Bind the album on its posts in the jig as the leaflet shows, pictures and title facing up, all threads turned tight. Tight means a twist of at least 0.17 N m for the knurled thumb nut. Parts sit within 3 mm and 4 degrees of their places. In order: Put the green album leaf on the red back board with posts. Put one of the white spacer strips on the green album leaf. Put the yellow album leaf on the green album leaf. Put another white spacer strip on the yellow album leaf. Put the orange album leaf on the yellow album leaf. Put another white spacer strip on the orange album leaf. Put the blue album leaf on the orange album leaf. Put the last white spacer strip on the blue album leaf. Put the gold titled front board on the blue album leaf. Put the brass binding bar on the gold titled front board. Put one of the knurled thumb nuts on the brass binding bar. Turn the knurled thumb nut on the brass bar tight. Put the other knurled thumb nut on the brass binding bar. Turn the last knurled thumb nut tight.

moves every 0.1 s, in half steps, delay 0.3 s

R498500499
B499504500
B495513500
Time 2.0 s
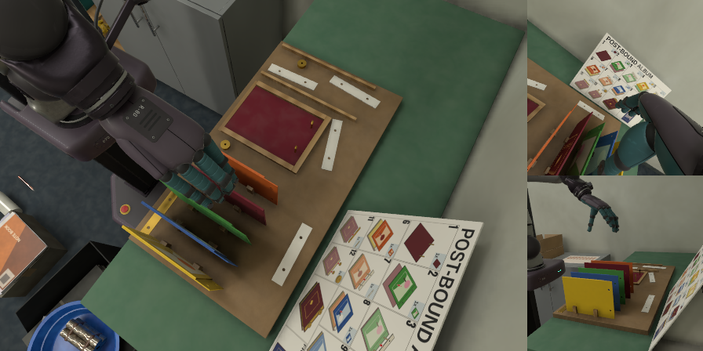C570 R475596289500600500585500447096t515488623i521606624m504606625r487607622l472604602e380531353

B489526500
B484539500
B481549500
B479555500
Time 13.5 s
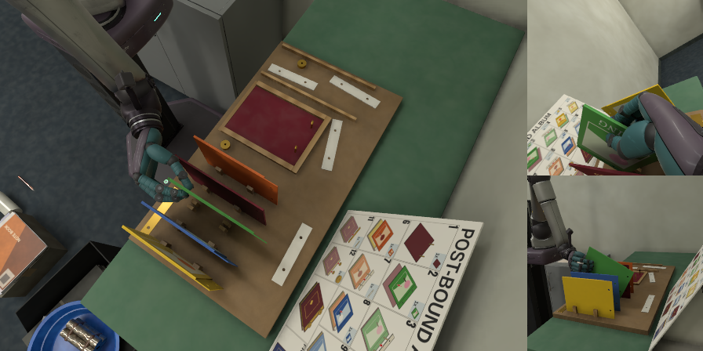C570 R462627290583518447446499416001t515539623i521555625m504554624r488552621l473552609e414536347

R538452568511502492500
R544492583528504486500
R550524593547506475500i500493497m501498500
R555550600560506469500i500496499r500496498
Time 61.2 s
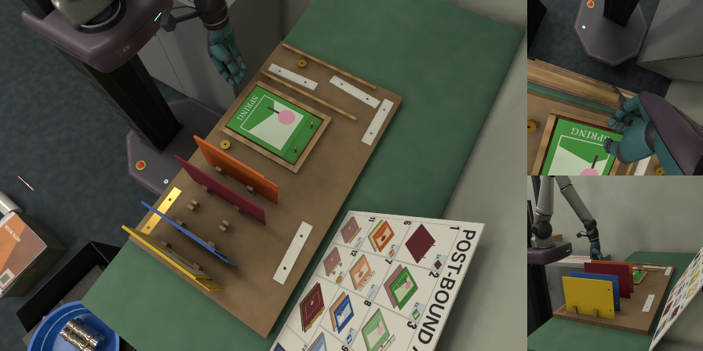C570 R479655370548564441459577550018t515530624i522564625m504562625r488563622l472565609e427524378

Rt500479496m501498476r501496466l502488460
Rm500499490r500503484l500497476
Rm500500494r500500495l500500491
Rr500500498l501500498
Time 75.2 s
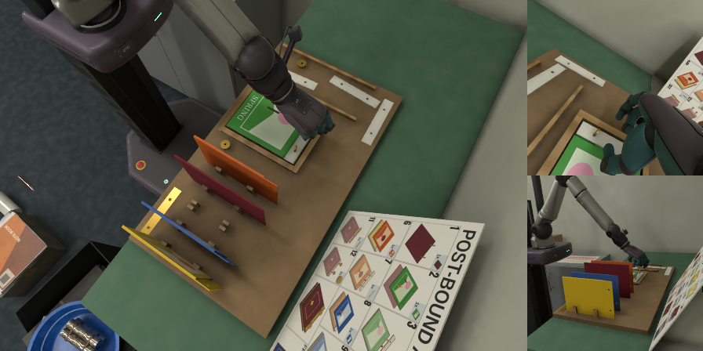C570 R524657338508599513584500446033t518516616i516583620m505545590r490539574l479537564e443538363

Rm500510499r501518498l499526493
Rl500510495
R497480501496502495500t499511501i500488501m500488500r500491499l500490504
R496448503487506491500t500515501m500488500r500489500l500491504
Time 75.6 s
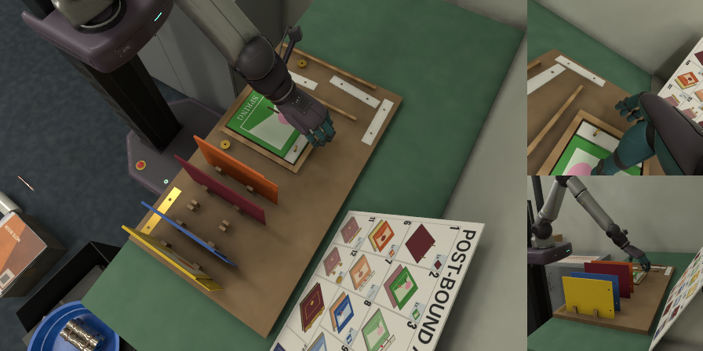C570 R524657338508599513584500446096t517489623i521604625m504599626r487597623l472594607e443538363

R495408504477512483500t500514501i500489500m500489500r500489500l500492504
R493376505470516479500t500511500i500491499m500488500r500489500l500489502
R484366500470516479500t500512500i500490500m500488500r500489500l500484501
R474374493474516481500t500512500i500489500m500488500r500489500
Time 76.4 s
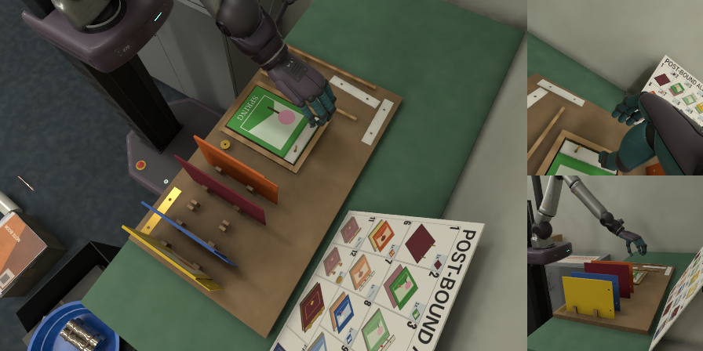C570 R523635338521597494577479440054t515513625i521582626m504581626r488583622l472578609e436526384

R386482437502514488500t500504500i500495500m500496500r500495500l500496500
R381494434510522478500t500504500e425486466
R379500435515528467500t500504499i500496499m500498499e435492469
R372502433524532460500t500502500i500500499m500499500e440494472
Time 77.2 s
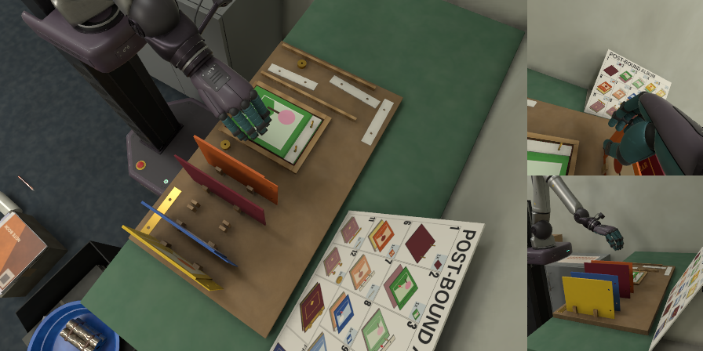C570 R493623320538591487557465426021t515529624i521564625m504565625r488566622l472568609e413519383

R354506421537544465500
R355506424532546465500
R355506424528546465500
R355506427521548461500
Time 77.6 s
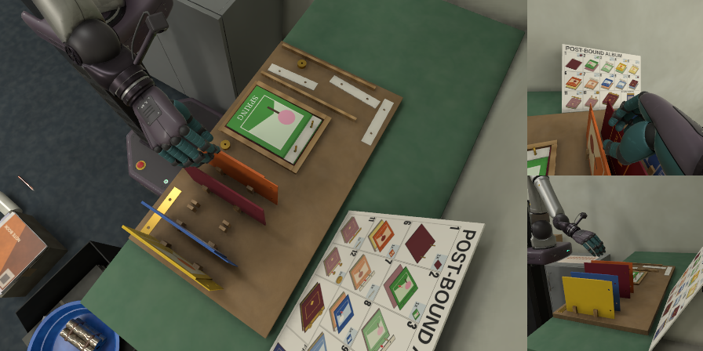C570 R470623308555583494532472409022t515528625i521566625m504565626r488566622l472568609e404519379

R357508428514548457500
R369516432508546456500
R384526437500544457500
R409546446498540458500
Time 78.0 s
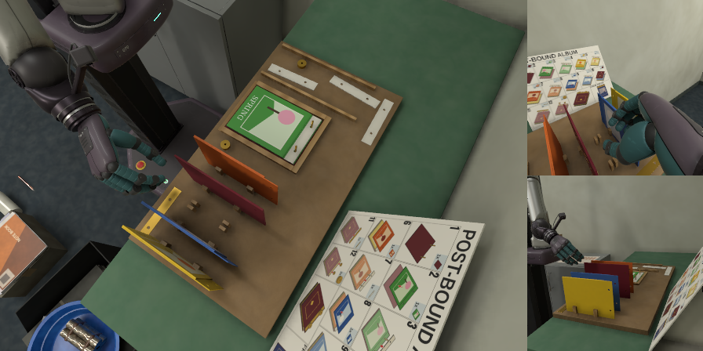C570 R447624295569571491502485401022t515528625i521566625m504565626r488566622l472568609e397520373

R433564455495536459500
R463586467494534456500
R488602475491536454500
R506608485492534452500
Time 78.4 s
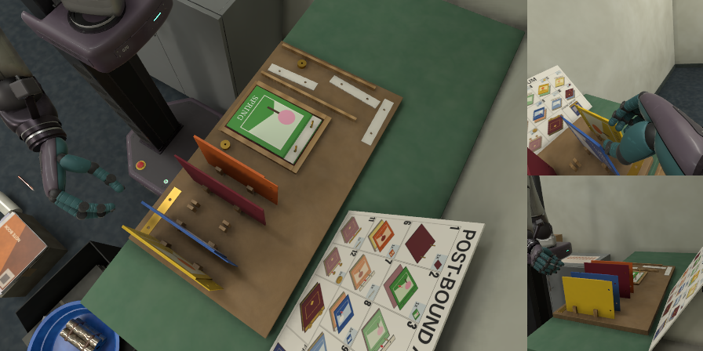C570 R428627284581553474475490404022t515528625i521566625m504565626r488566622l472568609e390526361

R514602491491532457500
R511570497494522469500
R506538501
hold
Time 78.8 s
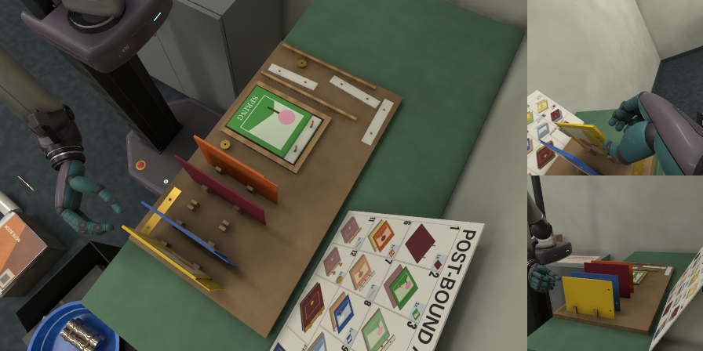C570 R424641278585530456455496411022t515528625i521566625m504565626r488566622l472568609e384544338

R501502503499502497500
hold
hold
R520498493t500504499i500498499m500498499r500497500l500497500
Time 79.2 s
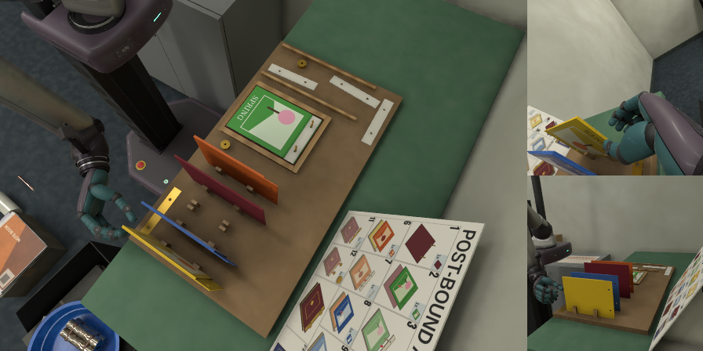C570 R426650277583518447446500416022t515528625i521566625m504565626r488566622l472568609e382558328

R536498483t501508498i500496499m500497499
R555498473t500502500i500499500m500499500
R562498465t500504499i500498500m500499500
R567498461t500504499i500498500m500499500
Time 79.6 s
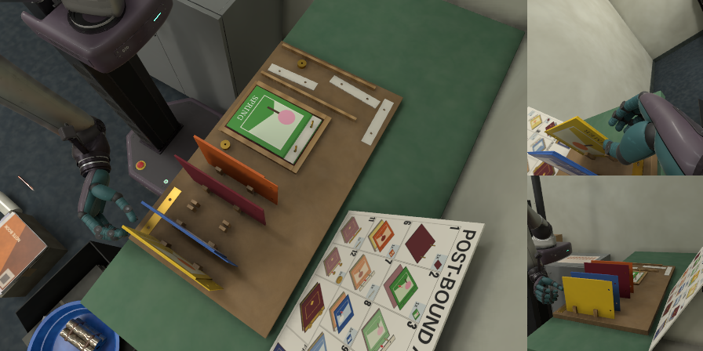C570 R426650277583517447446500416021t515529625i521565625m504565626r488565622l472567609e382559327

R565498460t500499500i500501500
R563498463t500502500i500499500m500499500
R556498467t500498501i500501500
R539498478t500503500i500497500m500499500
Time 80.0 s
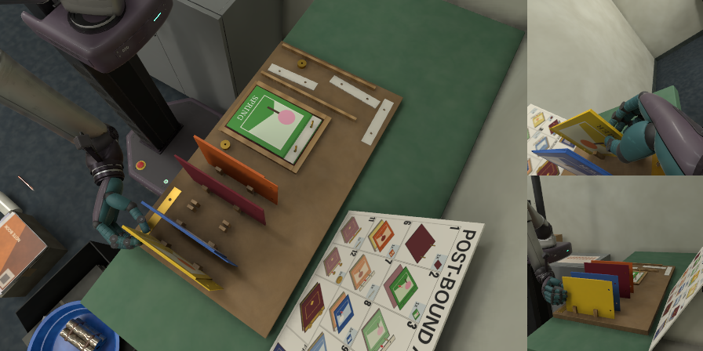C570 R436650271583517447446500416012t515535623i521562625m504563625r488563622l472565609e388560326

Rt500497501i500500501m499500500
hold
Rm500501500
hold
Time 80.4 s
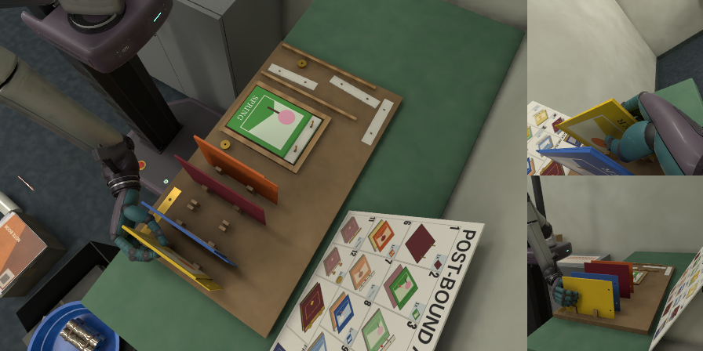C570 R445650265583517447446500416012t515535624i521562625m504561625r488563622l472565609e393561325

hold
R499498502
hold
R501496503
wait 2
R499498502
hold
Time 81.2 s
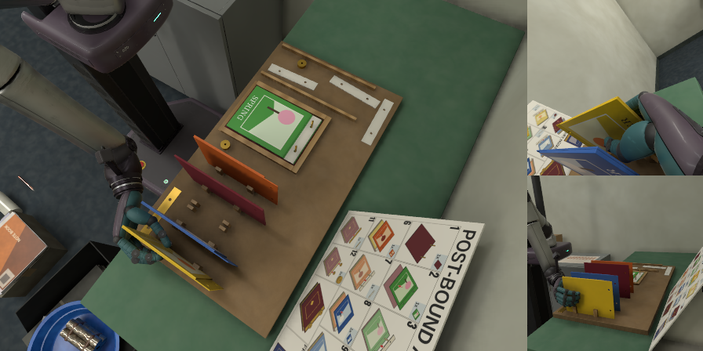C570 R446650265583517447446500416015t515532624i521562626m504562625r488563622l472565609e393561325

hold
Rt500505500i500493499m500495500r500494500l500494500
hold
Rt500505500i500494500m500495500r500494499l501494500
Rt500505500i500496500m500495500r500494499l501494500
Ri500495500m500495500r500495500l500494500
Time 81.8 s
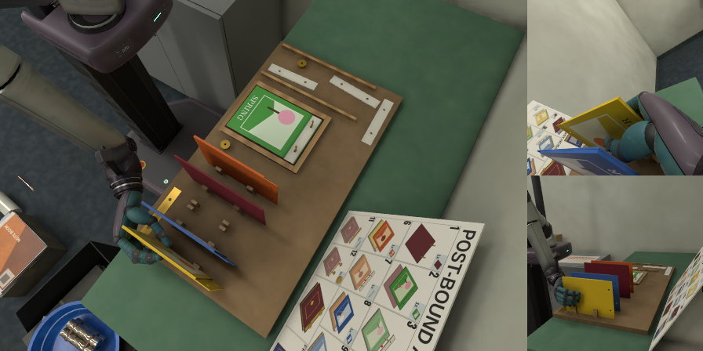C570 R446650265583517447446500416013t515533624i521561626m504561625r488561622l472563609e393561325

Rt499500500i500500499m500495500r500501500
Rt500505498i500498499m500500499r500499499l500496500
Rt501511496i500496498m500500498r500498499l501499499
Rt501516495i499493498m500498498r500499499l501498499
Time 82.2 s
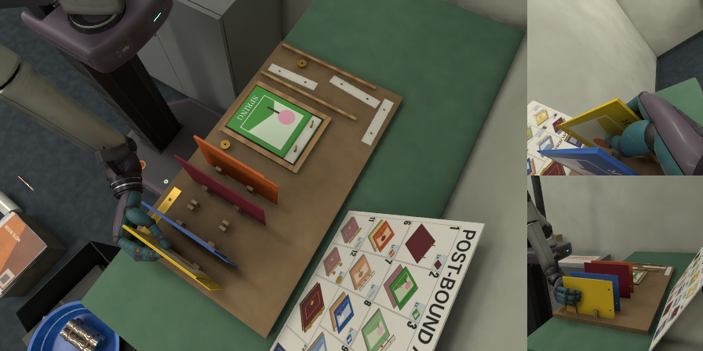C570 R446650265583517447446500416003t515537625i521554626m504555626r487555622l472555610e393561325

Rr500498499
Rl501499500
Rt501513495i500492497m501496499r501499500
Rl501498499
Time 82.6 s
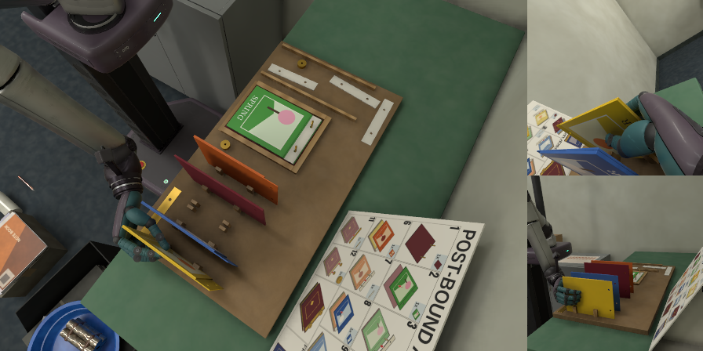C570 R446650264583517447446500416001t515539624i521554626m504555625r487555621l472554609e393561325

Rr501498499
R501484503
R500462504
R500440504
R500432504
R500440504
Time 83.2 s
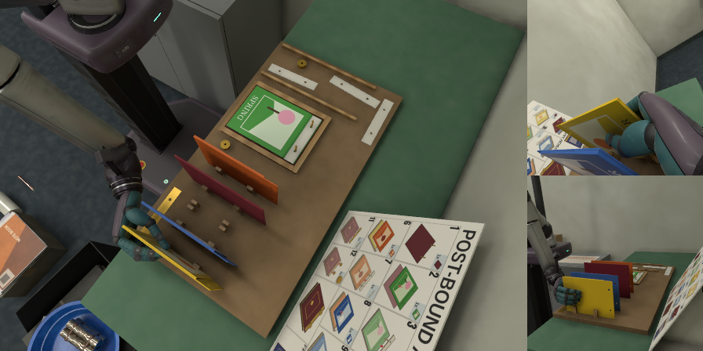C570 R446649264583517447446500416001t515539624i521554625m505554625r488555621l472554609e393561325

hold
R497482501t501514495m500498498r499500500l499500500
hold
R497496501498500499500
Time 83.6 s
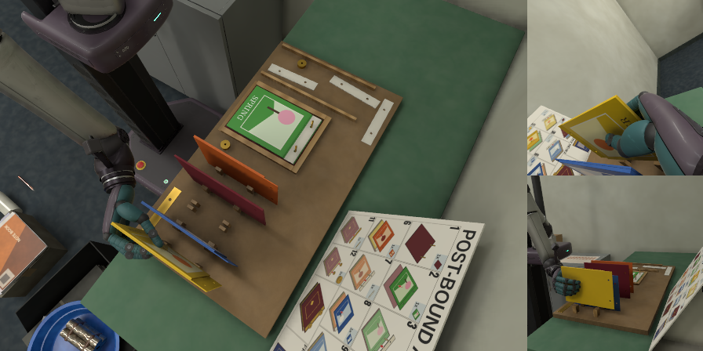C570 R446639265583517447446500416000t516539624i521554625m505554625r488554621l473553609e393552330

hold
Rm500498499l501499500
R501492503
R504464505
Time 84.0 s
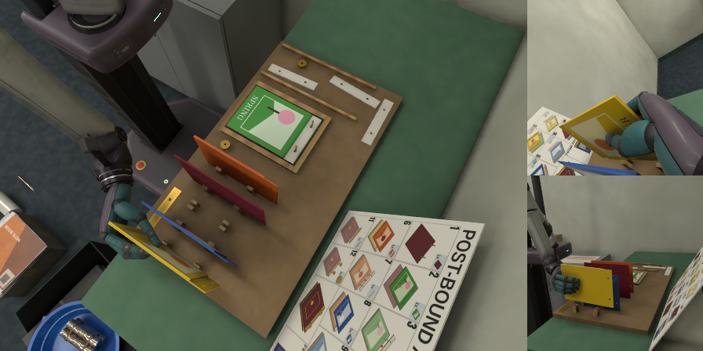C570 R446638265583517447446500416001t516539624i521554626m504554624r487554621l472553609e393550332

R511428508e497444548
R519392508
R527372508
R536368506504500497500
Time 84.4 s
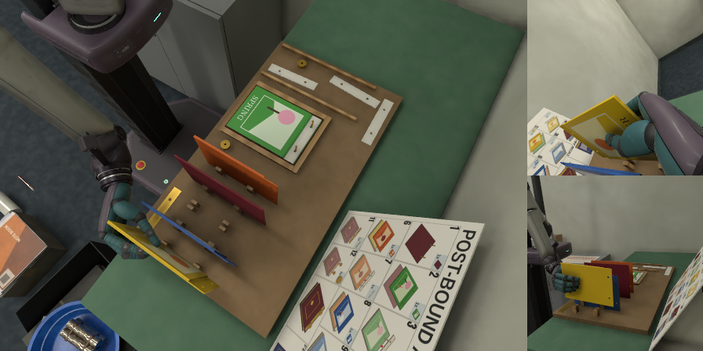C570 R447635265583517447446500416001t516539624i521554626m504554624r487554621l473552609e393549332

R545374509509500496500
R554394518519502490500
R561418530531504485500
R574452549541504479500
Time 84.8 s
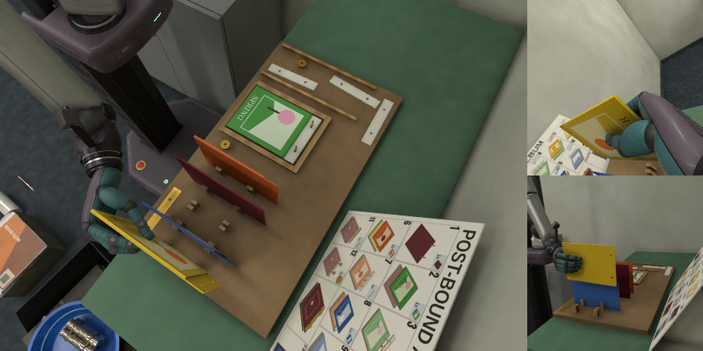C570 R451616265583517447446501416001t516539624i521554626m504554624r487554621l473552609e393536346

R583482565546504477500
R591510581550506475500
R591528592554506472500
R587538604556506471500
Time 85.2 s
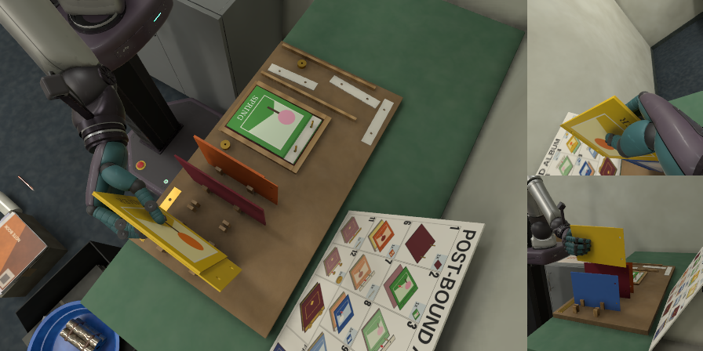C570 R462604270584519448445520419001t516539624i521554626m504554624r487554621l473552609e397525362

R578542612556506471500
R567542620555506473500
R558542624553504474500
R549540629550504475500
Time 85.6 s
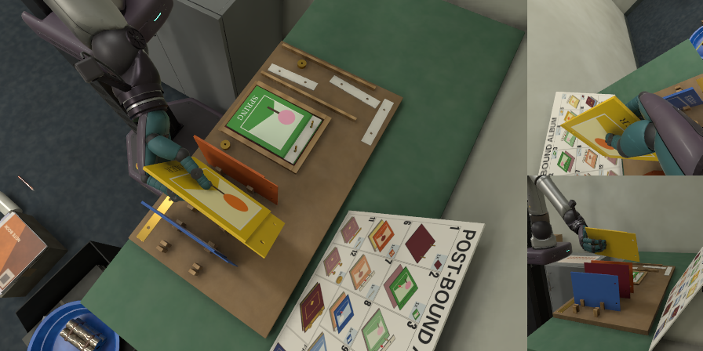C570 R477608285585521451448551432001t516539624i521554626m504554624r487554621l473552609e402522370

R541540631549504476500m500498500r501499500l501499500
R534538634547504475500
R530538634546504477500e497494519
R527540635546504477500e497498505
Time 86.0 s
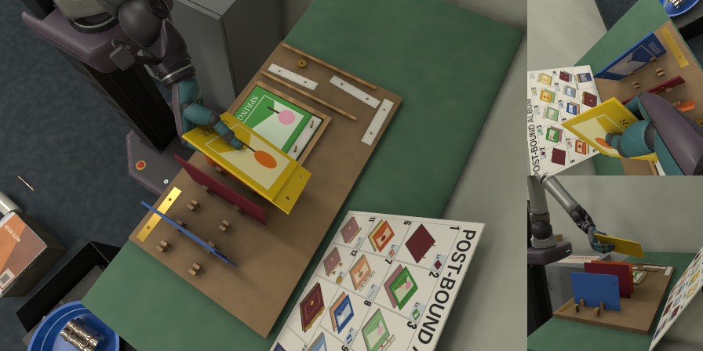C570 R487615306587522455456576452001t516539624i521554626m504555625r487554621l473552609e405520376

R526546630546504477500
R521558621546504477500
R517572604544504478500
R508586582535504482500
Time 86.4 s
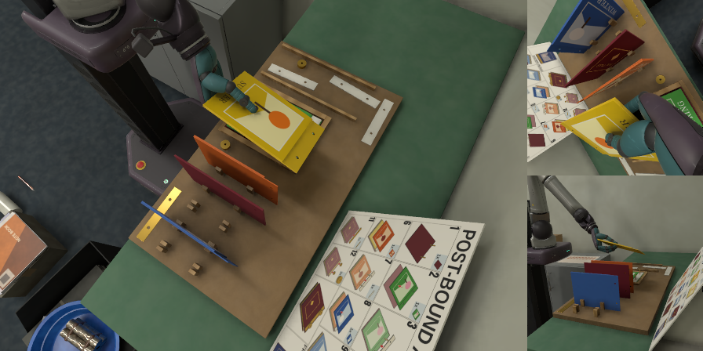C570 R492622328588521458466591476001t516539624i521554626m504554625r488554621l473552609e405519379

R504596559525502486500
R500600538
R497594523507500495500
R495566513t502513495
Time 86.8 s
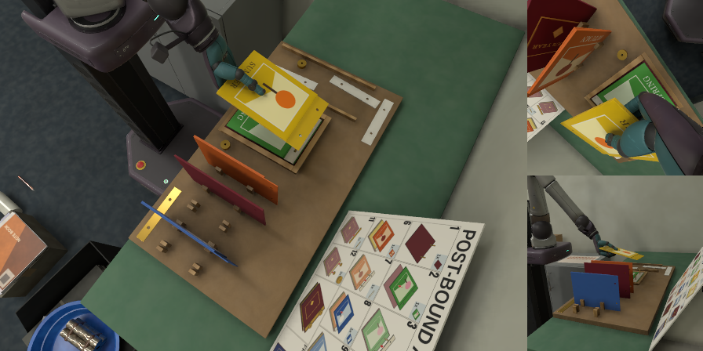C570 R495634344589521460476597498001t516539624i521554626m504554625r488554621l473552609e406523367

hold
R496512503
hold
hold
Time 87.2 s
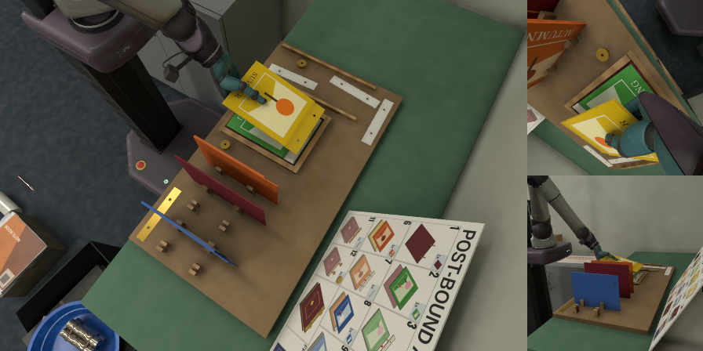C570 R495648348590520461479598503001t516539624i521554626m504554625r488554621l473552609e412538344

hold
R498508499505502498500
R496518498510504499500
R495524497510504499500
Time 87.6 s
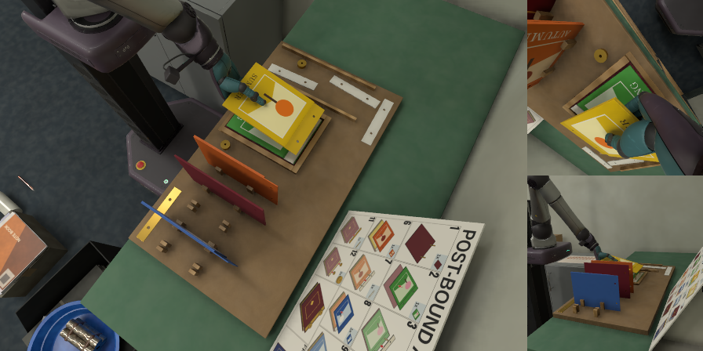C570 R495649348590520461479598502001t516539624i521554626m504554625r488554621l473552609e413540342

R496524498
R496524500
R497526501
R497530501
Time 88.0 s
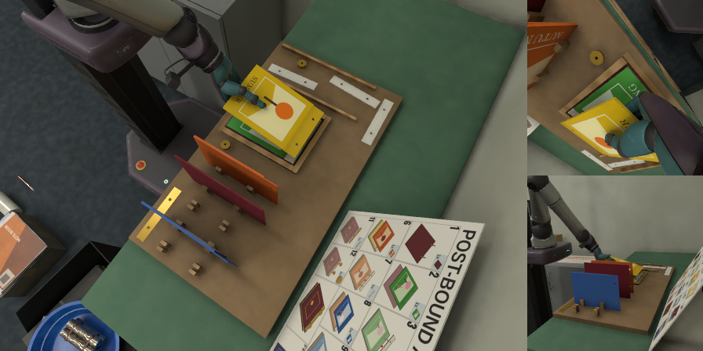C570 R495652348589521461480598507001t516539624i521554626m504554625r488554621l473552609e413543339

R497530501
R496522503
hold
hold
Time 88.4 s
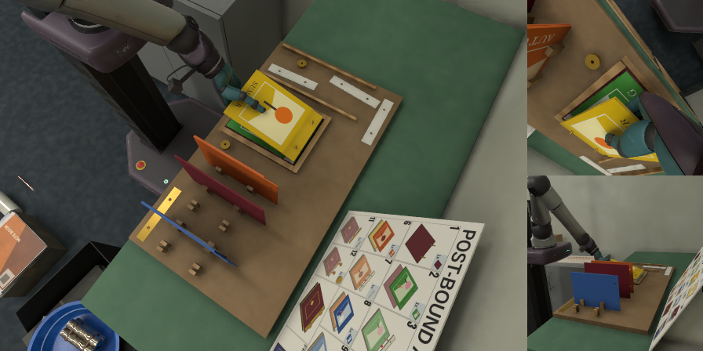C570 R495657348589521460480598508001t516539624i521554626m504554625r488554621l473552609e414548335

R499500502t501512496l501499499
hold
hold
R484500509505500512500t500506498i499496499m500499500
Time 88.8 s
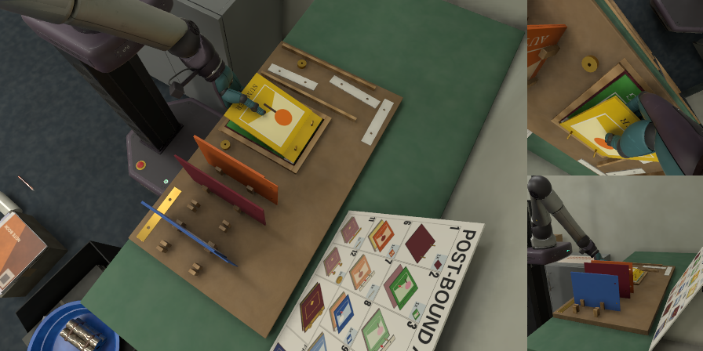C570 R494659348589521460480598508001t516539624i521554626m504554625r488554621l473552609e415552332

R470502518512500525500t500501500i500501500m500501500l500500501
R458504527515500535500t500498500i500502500m500503500r500502500l500502500
R453504532518502539500t500496500i500504500m500505500r500505500l500504500
R454504530518502539500t500496499i500504499r500506500l499504500
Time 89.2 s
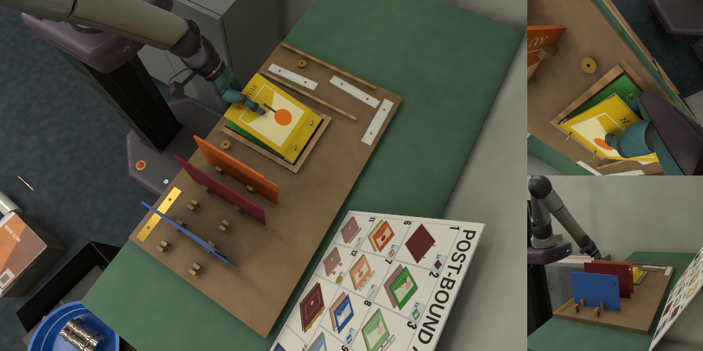C570 R494660348589525461477597509002t516538624i521555626m504554626r488554621l474552609e416551333

R460502528517502536500i500503500r500504500
R463498526514500528500t500499500m500503500l500502500
R465496527512500520500m500503500
R461494527507502513500m500503500
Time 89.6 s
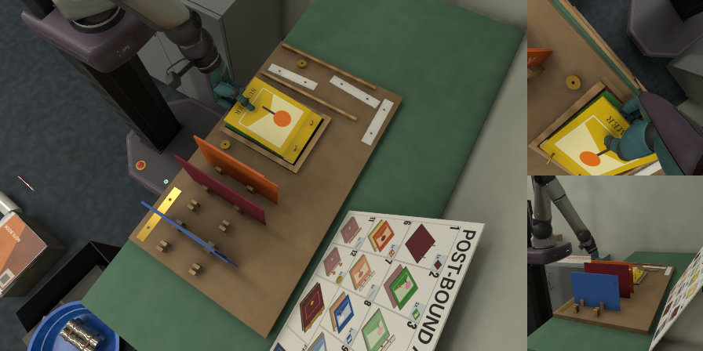C570 R486662353580547464456588518009t516534624i521559625m504558625r488559621l473557609e420537348

R456492526i500501500m500501500l500501500
R460480524
R466462520m500499500
R477460513l500504500
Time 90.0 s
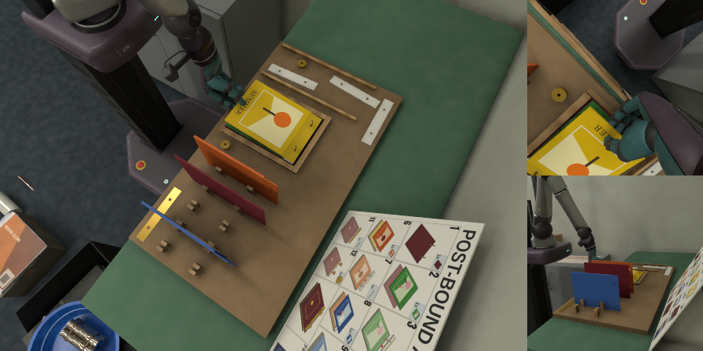C570 R480661357574558467447582523012t516533624i521560626m504561625r488560621l473558609e423529361

R487472507t499500500i500499500r500501500
Rl499503500
hold
hold
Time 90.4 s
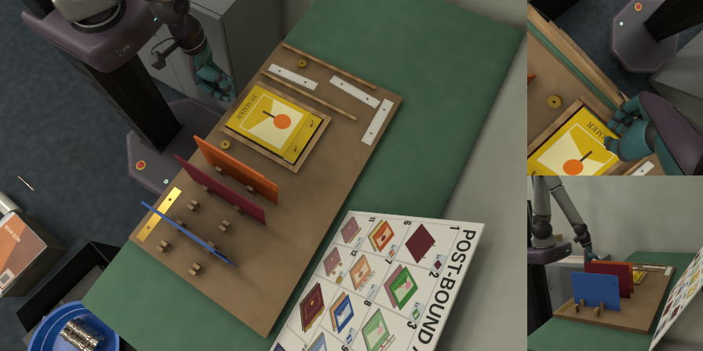C570 R475656361574558466446581523012t516533624i521561626m504560625r488560621l473561609e417524368

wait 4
R498500499
hold
hold
hold
Rt500497501i500504501m500499499
Rt499486502i498517502m500491491r500494497l501498499
Rt500471502i497532501m501482472r501481481l505486491
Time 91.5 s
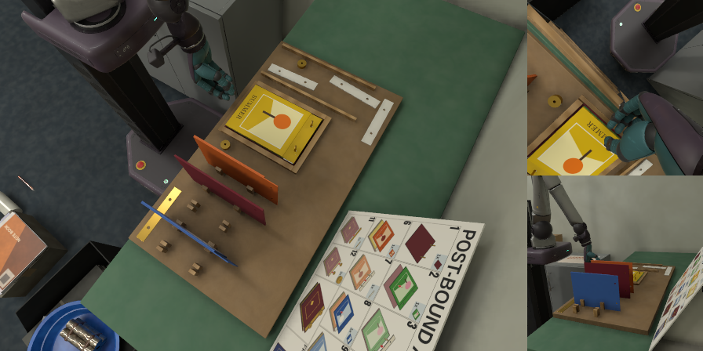C570 R475656361574559466446581523012t515533624i521560626m504560625r488561621l472563609e416524369

Rt500462498i495537497m502487461r502479462l507476474
Rt501469496i496528495m501494465r499488456l505481461
Rm501501483r500498471l500493464
Ri499505499m500499493r501502485l500499480
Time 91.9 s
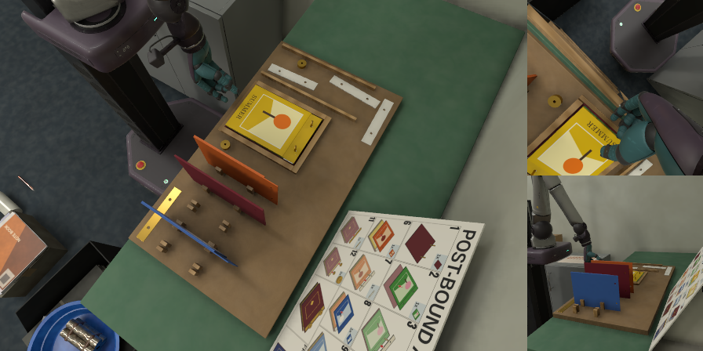C570 R475656361574559466446581523037t515512627i519585628m505544604r490546608l476552603e416524369

Ri499501500m500500495r500501495l501501491
Rr501501497l501500496
Rm500501498r501500498l501500498
Rl500500499
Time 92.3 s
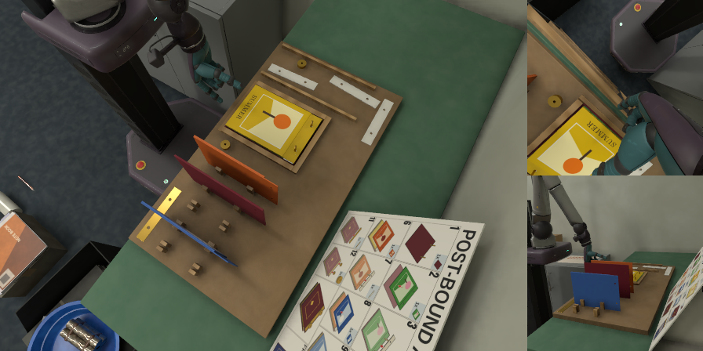C570 R475656361574559466446581523071t515489623i516606623m506543578r489540569l478538563e416524369

Rr500500499
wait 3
R505482498488484501500t500510502i500495502
R515466497475468500500t500518502i500489502
R541464492459452501500i500489501
R566472488449442502500t500511500i500488500
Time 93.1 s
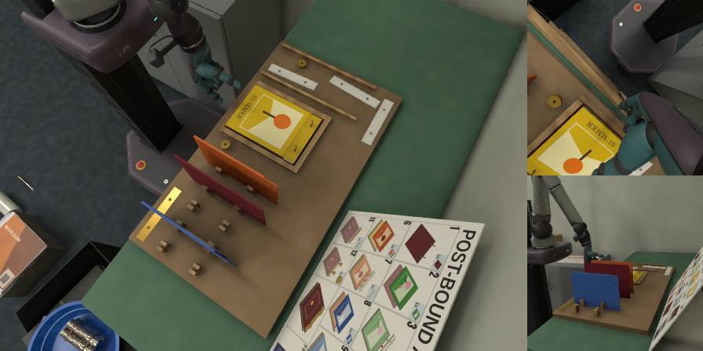C570 R475656361574559466446581523071t515488623i515606624m506544575r490540566l479539560e416524369

R595484483439428504500t500511500i500489500
R616492478434414505500t500513500i500488500
R628496478434404505500t500512500i500488500
R631498475435398503500t500509500i500489500
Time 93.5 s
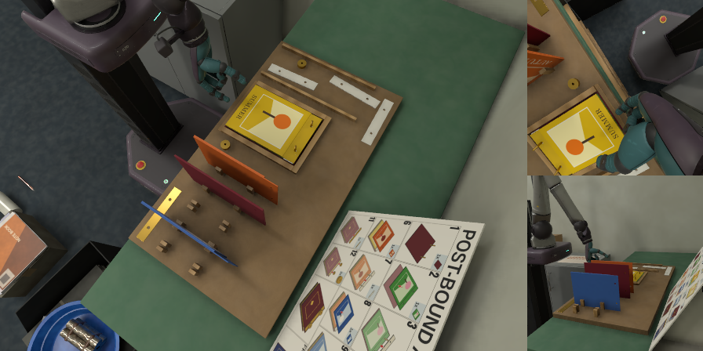C570 R480651360580554473443582495047t516506625i515592625m506544575r490540566l479539560e417522373

R630498477439394504500t500509500i500488500
R629498476442392503500t500500499i500497499m500500499
R627498475444392502500t500506498i501492498m500500498r500500498l500500498
R630498474444392502500t500501500i500498500m501500500r499500500l501500500
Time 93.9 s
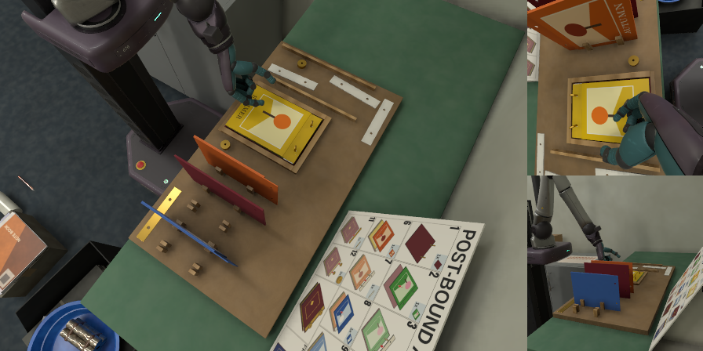C570 R501650357586551498458569441025t515520625i515577626m506544575r490540566l479539560e428528367

R632498474442392503500t500506499i500494499m500500499r500500499l500500499
R639498475439394504500t500509498i500491498m500500497r500500497l501501498
R647498477432398509500t499500500i500501500m500500501r500500501l500500501
R653498478426406515500t500502500i500499500m500500501r500500501l500500501
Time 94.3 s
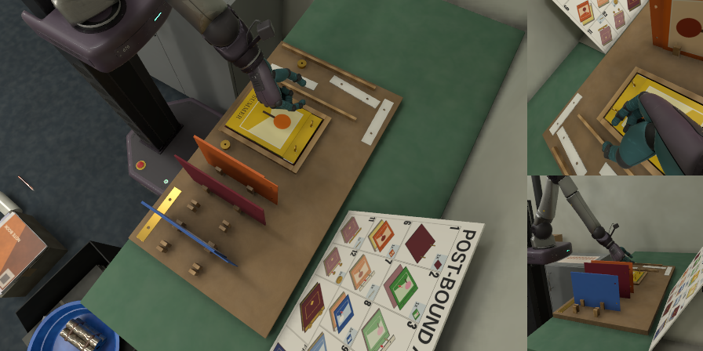C570 R522650355576557532505544410015t515526624i516568624m506543573r490540565l479539559e434536359

R651502481423420525500t500497501i500504501m500500502r500500502l500500502
R646504486424434532500t500503500i500497500m500500499r500500499l500500499
R629514492427450538500t500498501i499503501m500500501r500500501l500500501
R606524498433462541500t500497501i499502501
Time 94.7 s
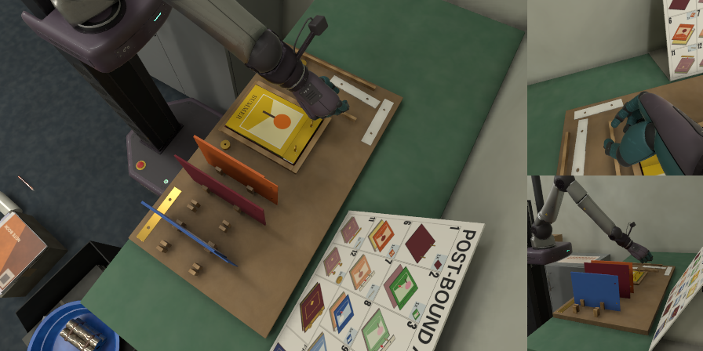C570 R545651352549574545556513418010t515529623i516566624m507543573r490540565l479539559e443545354

R573538503441472541500r500500501
R543548505450478539500
R518542505464486528500i500499500
R505524503480492516500
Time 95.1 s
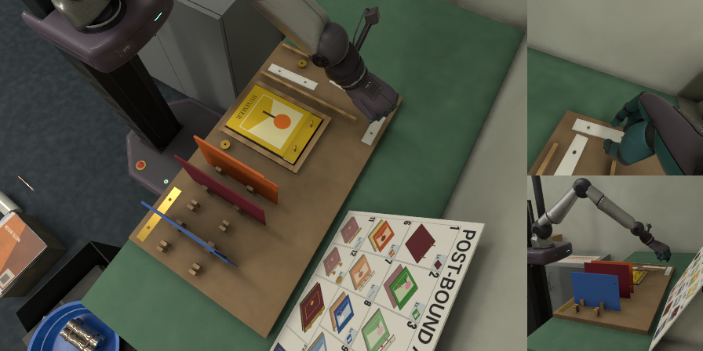C570 R566655348520595522579498439012t515528624i515567625m507543574r490540566l478539560e464553372

R500508500
hold
hold
hold
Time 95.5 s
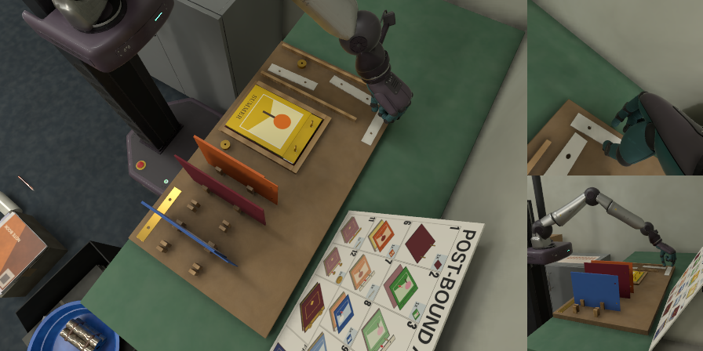C570 R571662349501600501586500448014t515527624i515568625m507543574r490540566l478539560e474563386

R496512498500502500500
R497522496
R497530496
R497528496
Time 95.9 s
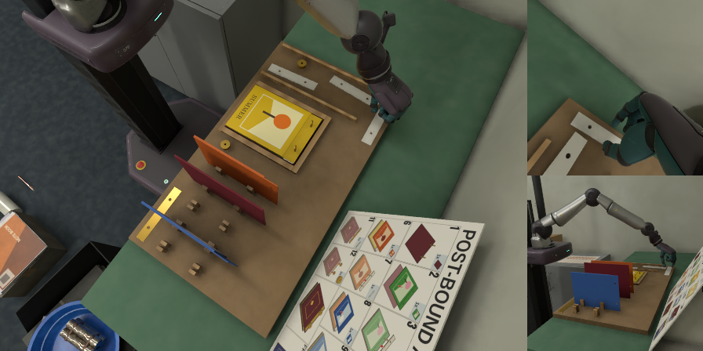C570 R571662348500600500586500448014t515527624i515567625m507543574r490540566l478539560e475563386

R496518498
hold
R498502499
hold
